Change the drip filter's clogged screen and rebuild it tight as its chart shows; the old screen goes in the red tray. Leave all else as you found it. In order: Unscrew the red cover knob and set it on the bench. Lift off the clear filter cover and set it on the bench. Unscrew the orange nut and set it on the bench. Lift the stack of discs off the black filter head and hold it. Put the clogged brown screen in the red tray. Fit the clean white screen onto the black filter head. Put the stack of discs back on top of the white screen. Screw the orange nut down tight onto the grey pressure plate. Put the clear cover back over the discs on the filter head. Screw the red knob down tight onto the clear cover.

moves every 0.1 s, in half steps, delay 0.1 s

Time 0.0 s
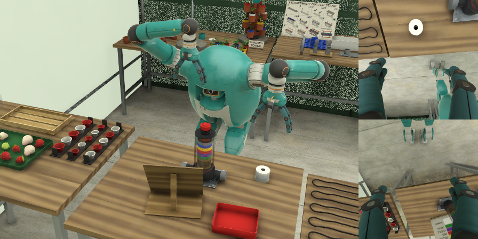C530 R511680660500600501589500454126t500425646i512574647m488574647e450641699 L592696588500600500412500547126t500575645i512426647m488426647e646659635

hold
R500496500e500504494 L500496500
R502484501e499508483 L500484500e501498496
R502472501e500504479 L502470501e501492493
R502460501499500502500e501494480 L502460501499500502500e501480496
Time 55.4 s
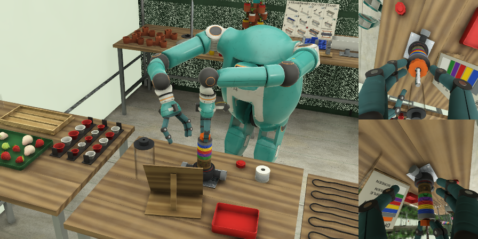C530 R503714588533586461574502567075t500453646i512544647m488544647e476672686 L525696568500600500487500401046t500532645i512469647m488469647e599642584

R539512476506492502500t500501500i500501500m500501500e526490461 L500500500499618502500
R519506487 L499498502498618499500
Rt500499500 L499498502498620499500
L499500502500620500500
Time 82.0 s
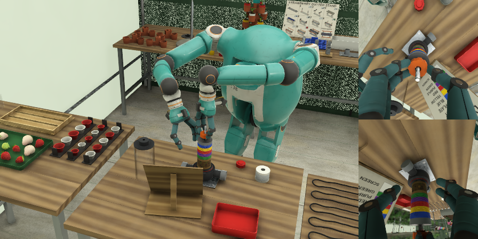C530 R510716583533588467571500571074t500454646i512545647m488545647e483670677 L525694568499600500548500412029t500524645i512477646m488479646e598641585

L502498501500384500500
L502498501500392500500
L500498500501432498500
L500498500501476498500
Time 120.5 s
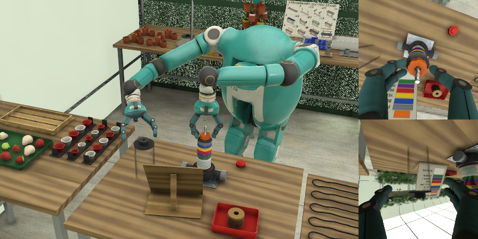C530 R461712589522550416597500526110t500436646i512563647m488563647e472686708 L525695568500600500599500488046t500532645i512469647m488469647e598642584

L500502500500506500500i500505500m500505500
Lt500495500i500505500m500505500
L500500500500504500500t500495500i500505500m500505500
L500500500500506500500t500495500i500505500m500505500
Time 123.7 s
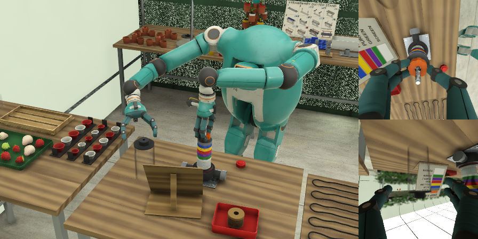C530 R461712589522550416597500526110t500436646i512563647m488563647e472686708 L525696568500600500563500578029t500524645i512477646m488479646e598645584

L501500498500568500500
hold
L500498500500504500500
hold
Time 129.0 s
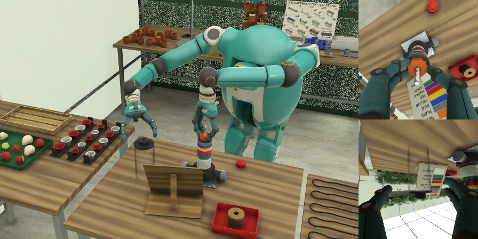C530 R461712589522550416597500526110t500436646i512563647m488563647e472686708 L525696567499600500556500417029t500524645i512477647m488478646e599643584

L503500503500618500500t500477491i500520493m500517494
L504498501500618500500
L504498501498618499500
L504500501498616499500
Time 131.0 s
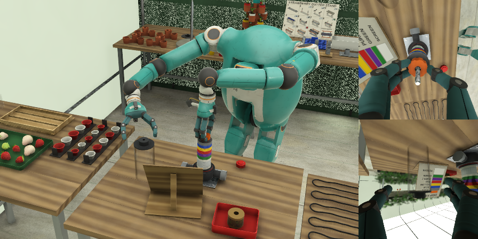C530 R461712589522550416597500526110t500436646i512563647m488563647e472686708 L525696568500600500562500578029t500524645i512477646m488479646e598645584

L500500500500568500500t500477491i500519494m500516495
L500498500500524500500t500479491i500518494m500514495
Lt500484494i500514496m500511497
hold
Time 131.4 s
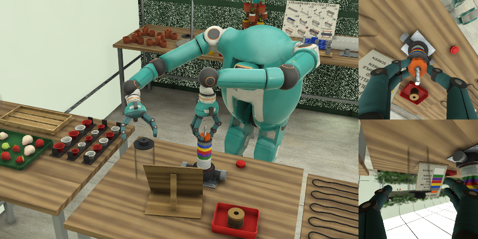C530 R461712589522550416597500526110t500436646i512563647m488563647e472686708 L525696568500600500593500537029t500524645i512477647m488478646e598645584

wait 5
Lt500491497i500508498m500506498
L500498500500498500500t500499500i500501500m500501500
L500498500500496500500t500501500i500499500m500498500
L500498500500488500500t500502500i500497500m500497500
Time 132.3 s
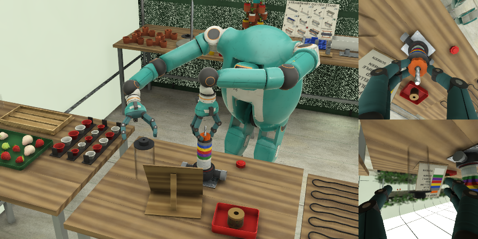C530 R461712589522550416597500526110t500436646i512563647m488563647e472686708 L525696568500600500593500538032t500526645i512476647m488477647e598645584

L500500500500448500500t500503500i500496500m500496500
L499500502500406500500t500506500i500493500m500493500
L499500502500386500500t500506500i500495500
L500500500501382498500t500503500
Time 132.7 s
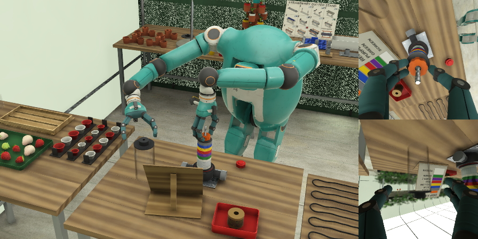C530 R461712589522550416597500526110t500436646i512563647m488563647e472686708 L525696568500600500565500576042t500530646i512471647m488472647e598645584

L500500500501382498500
L500500500500382500500
L500500500499382502500
L501500498500382500500
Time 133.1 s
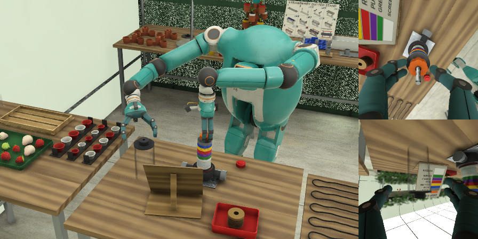C530 R461712589522550416597500526110t500436646i512563647m488563647e472686708 L525696568500600500482500598046t500532645i512469647m488469647e598644584

L501500498500382500500
L500500500500382500500
L500500500500382500500
L500500500500382500500
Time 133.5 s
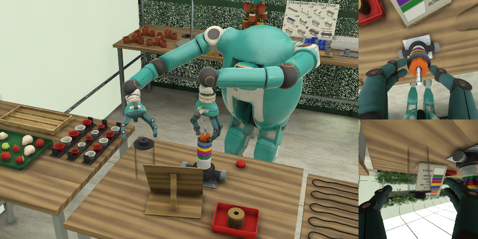C530 R461712589522550416597500526110t500436646i512563647m488563647e472686708 L525696568500600500412500548046t500532645i512469647m488469647e598644584

L500500500502382501500
L500500500502382501500
L502500501500382500500
L500500503500384500500
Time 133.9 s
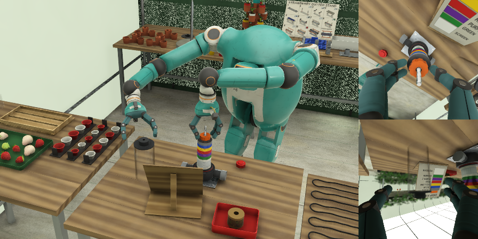C530 R461712589522550416597500526110t500436646i512563647m488563647e472686708 L525696568500600500407500462046t500532645i512469647m488469647e598644584

L499500502500384500500
L498500499501382498500
L500500500502382501500
L500500500500382500500
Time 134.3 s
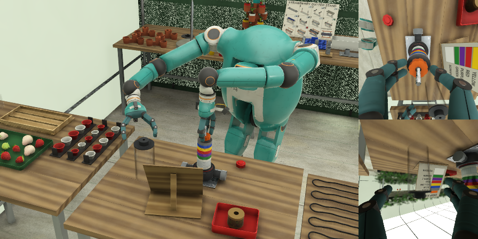C530 R461712589522550416597500526110t500436646i512563647m488563647e472686708 L525696568500600500470500405046t500532645i512469647m488469647e598643584

L501500498500382500500
L500500500500382500500
L500500500500382500500
L500498500502382501500
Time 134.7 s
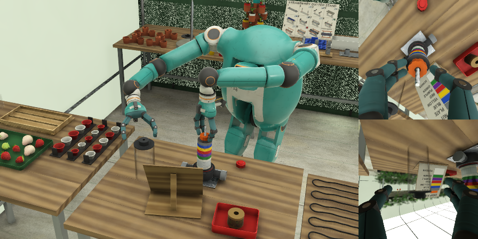C530 R461712589522550416597500526110t500436646i512563647m488563647e472686708 L525696568500600499555500416046t500532645i512469647m488469647e599643584

L500498500502382501500
L500500500501390498500
L500502500501432498500
L500502500500476500500
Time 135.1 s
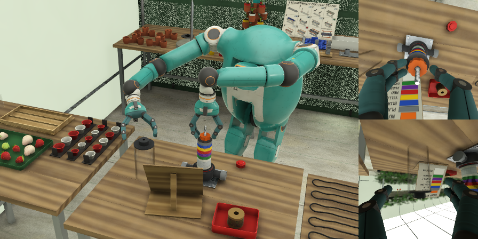C530 R461712589522550416597500526110t500436646i512563647m488563647e472686708 L525696568500600500599500483046t500532645i512469647m488469647e598642584

L500500500
hold
R500500497t500505499i500496500m500496500 Lt500496500i500505499m500504500
R503504484i500495500m500495500 L500500500500502500500t500495500i500506499m500505500
R509510468t500504500m500495500 L500500500500504500500t500495500i500506500m500505500
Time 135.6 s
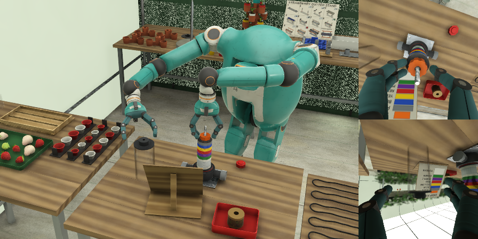C530 R461712589522550416597500526108t500437646i512562647m488562647e472686708 L525696568500600500599500487045t500531646i512470647m488470647e598642584

R515516449i500499500m500498500 L500500500500504500500t500495500i500505500m500505500
R519518435t500507501i500494501m500494501 L500500500500504500500t500495500i500505500m500505500
R519516432t500499500i500499500m500498500 L500500500500506500500t500498500i500505500m500505500
R517512438t500505501i500494501m500494501 Lt500496499i500503499m500503499
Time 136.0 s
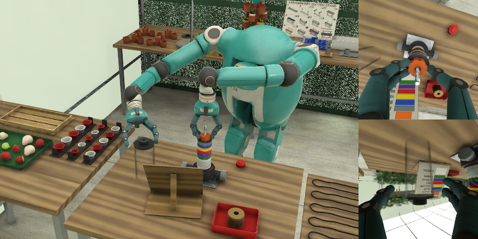C530 R464715578523550416597500526098t500442646i512557647m488557647e476686697 L525696568500600500599500484033t500526646i512476647m488475647e598642584

R513508451t500498500i500501500m500502500 L500502500500504500500t500487496i500509497m500509497
R509504465t500499499 L500502500500512500500t500478492i500515495m500515495
R504502483i500503499 L500500500500552500500t500476490i500517494m500517494
L500500500500594500500t500476490i500518494m500518494
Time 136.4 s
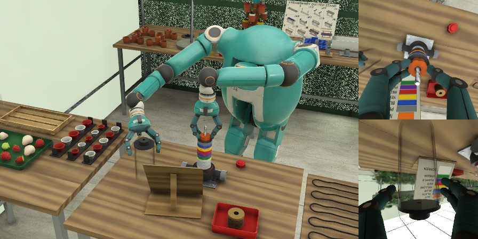C530 R467717568522550416597500526095t500443646i512555647m488555647e482685685 L525696568500600500598500479030t500524645i512478646m488477646e598642584

R498502499 L500500500500614500500
L500500500500616500500m500519494
L500500500500616500500
L499500502500618500500
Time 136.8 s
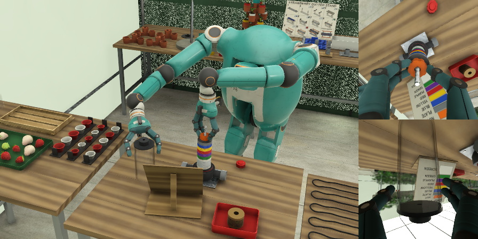C530 R467717567522550416597500526098t500442645i512557647m488557647e483685684 L525696568500600500555500417029t500524645i512478646m488477646e598643584

L500500503500618500500
L500500503499618502500
L502500501499618502500
L502500501498618499500
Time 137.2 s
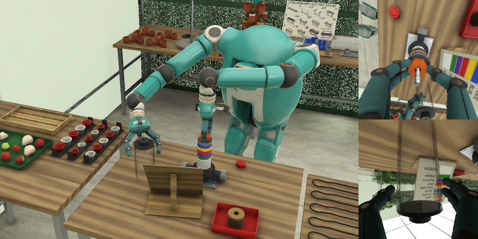C530 R467717566522550416597500526098t500442645i512557646m488557647e483685684 L525696568499600500471500404029t500524645i512479646m488477646e598643584

L502500501498618499500
L502500501500618500500
L503500503500616500500
L503500503500616500500
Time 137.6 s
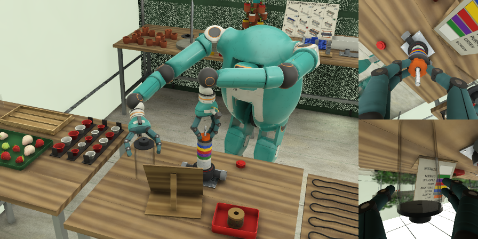C530 R467717567522550416597500526098t500442645i512557646m488557647e483685684 L525696568500600500408500462029t500524645i512479646m488478646e598644584

L504500501500618500500
L504500501500618500500
L504500501499618502500
L503500500500618500500
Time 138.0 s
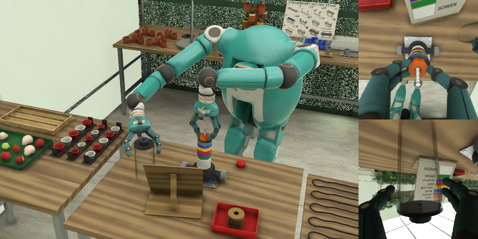C530 R467717567522550416597500526098t500442645i512557646m488557647e483685684 L525696568500600500412500547029t500524645i512479646m488478646e598644584

L503500500500616500500
L504500498500616500500
L504500498500618500500
L504500498500618500500
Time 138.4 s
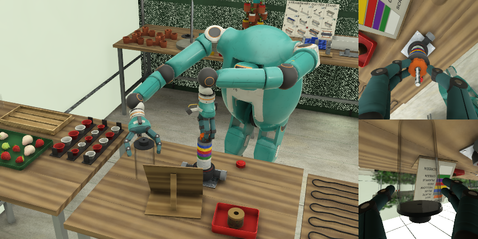C530 R467717567522550416597500526098t500442645i512557646m488557647e483685684 L525696568500600500480500598029t500524645i512479646m488478646e598645584

L504500498499616502500
L503500497499616502500
L503500497500618500500
L501500498498610499500
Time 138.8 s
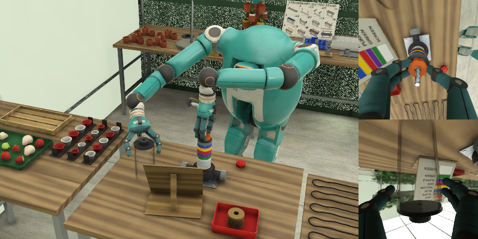C530 R467717567522550416597500526098t500442645i512557646m488557647e483685684 L525697568500600500562501578029t500524645i512479646m488478646e598645584

R500500500 L501500498500568500500
L501500498500524500500
hold
hold
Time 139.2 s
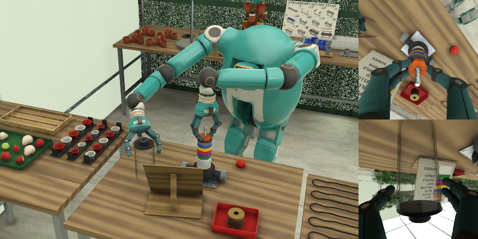C530 R467717567522550416597500526098t500442645i512557646m488557647e483685684 L525697568500600500593500536029t500524645i512479646m488477646e598645584

R499500504t500507500i500495500m500496500 L501500498500498500500t500488496i500509497m500509497
R499500507 L501500498500496500500t500499500i500501500m500501500
R498500509i500495500m500496500 L501500498500494500500t500501500i500499500m500499500
R496498507i500495500m500496500 L501500498500486500500t500503500i500498500m500498500
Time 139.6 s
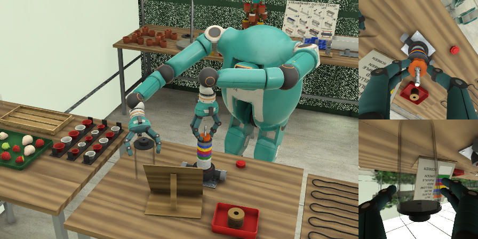C530 R467717568522550416597500526090t500447645i512554646m488554647e482685685 L525697568500600499593500537031t500525645i512478646m488477646e598645584

R499498504i500494500m500496500 L501500498501448498500t500503500i500497500m500497500
Ri500494500m500496500 L500500500501408498500t500506500i500493500m500494500
Rt500502500i500495500m500496500 L500500500500390500500t500504500i500493500m500494500
Rt500503500i500495500m500496500 L500500500500384500500t500503500m500496500
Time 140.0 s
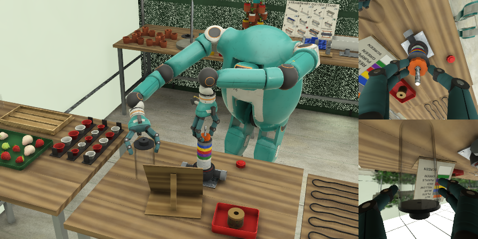C530 R466717569522550416597500526083t500449645i512548646m488550647e481685687 L525697568501600500572500569039t500529645i512473647m488473647e598645584

Rt500504500i500499500m500496500 L500500500500384500500i500498500
Rt500504500m500495500 L499500502500384500500
Ri500501500m500495500 L500500500500384500500
Ri500496500m500497500 L500500500500384500500
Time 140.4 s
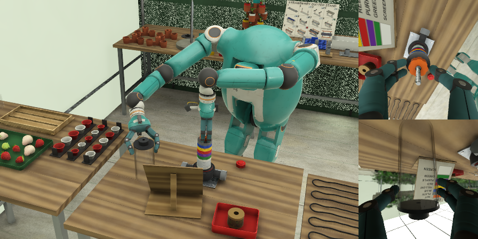C530 R466717569522550416597500526077t500452645i512546646m488546647e481685687 L525697568500600500494500600046t500532645i512469647m488469647e598645584

Rt500512500i500488500m500490500 L500500500500384500500
R500498500t500522498i500482499m500483499 L500500500500384500500
R500486500t500525497i500481498m500481498 L500500500500384500500
R498470499t500527496i500479498m500479497 L500500500500384500500
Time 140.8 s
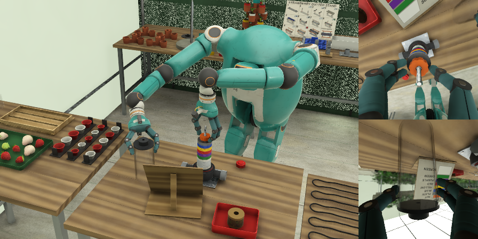C530 R466717569522550416597500526074t500453646i512544647m488544647e481685687 L525696568500600500420500560046t500532645i512469647m488469647e598644584

R500448500e485470505 L500500500500384500500
R502430501i500479497 L500500500500384500500
R503414500 L500500500500384500500
R508408499 L500502500500384500500
